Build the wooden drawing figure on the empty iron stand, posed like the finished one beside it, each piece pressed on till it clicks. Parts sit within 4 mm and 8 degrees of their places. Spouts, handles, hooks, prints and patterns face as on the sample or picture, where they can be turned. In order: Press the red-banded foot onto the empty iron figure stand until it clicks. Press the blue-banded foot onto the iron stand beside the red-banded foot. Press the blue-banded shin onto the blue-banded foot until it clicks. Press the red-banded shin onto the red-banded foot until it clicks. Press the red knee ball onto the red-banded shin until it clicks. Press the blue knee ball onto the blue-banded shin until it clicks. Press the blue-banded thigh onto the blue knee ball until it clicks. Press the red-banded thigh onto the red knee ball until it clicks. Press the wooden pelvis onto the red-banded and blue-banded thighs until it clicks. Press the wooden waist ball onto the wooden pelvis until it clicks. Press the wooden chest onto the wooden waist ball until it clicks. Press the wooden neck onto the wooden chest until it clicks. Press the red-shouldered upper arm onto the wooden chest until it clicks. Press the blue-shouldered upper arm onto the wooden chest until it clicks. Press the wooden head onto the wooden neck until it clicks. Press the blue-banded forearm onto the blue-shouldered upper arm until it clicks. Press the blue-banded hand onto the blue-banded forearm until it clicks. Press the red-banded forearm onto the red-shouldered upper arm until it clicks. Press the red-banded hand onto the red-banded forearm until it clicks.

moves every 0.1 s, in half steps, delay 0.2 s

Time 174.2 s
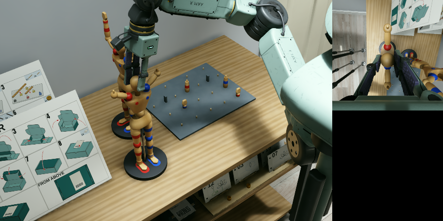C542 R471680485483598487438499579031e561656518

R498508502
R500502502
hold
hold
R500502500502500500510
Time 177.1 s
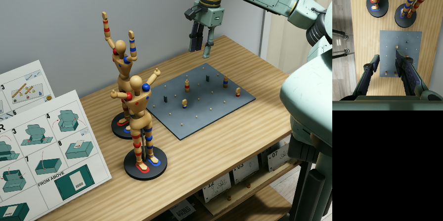C542 R521697544483598487440501580042e611670521

R546572563
R544572561
R544574561
R540574560
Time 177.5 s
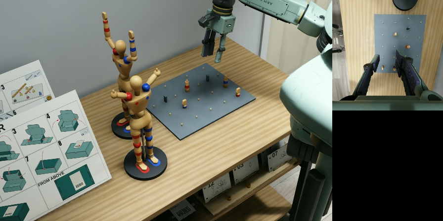C542 R532712559483598487441500581042e617679521

R540578562502502498500
R534574556
R527566546
R516552533
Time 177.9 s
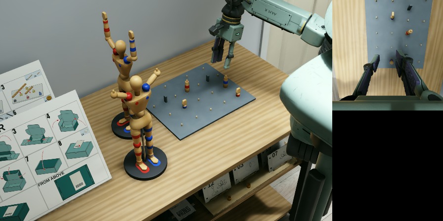C542 R540729572483598488442500581042e618687522

R509542519
R504526508
R502510502
hold
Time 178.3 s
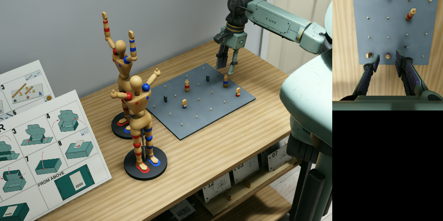C542 R544740578483598488442500581042e617692522

hold
R500520500500502500492
R500542500500502502500
R500556500
